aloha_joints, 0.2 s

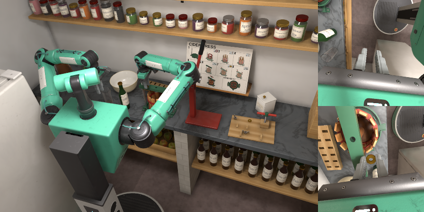R joints 108 23 -104 94 -74 82 -20, 592 -56 243, 0 -1 -100, -100 5 0, 22. L joints 115 35 -72 130 127 -99 4, 318 102 400, 0 -2 -100, -99 14 0, 21. Torso joints 707. Base. Camera -681 -702 1341, 67 31 -67, 32 -94 -11
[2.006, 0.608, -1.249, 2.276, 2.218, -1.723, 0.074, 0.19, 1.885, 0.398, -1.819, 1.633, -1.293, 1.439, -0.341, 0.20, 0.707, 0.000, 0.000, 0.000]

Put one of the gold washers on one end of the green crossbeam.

[2.007, 0.608, -1.248, 2.275, 2.220, -1.722, 0.075, 0.19, 1.875, 0.280, -1.812, 1.460, -1.267, 1.458, -0.396, 0.01, 0.706, 0.000, 0.000, 0.000]
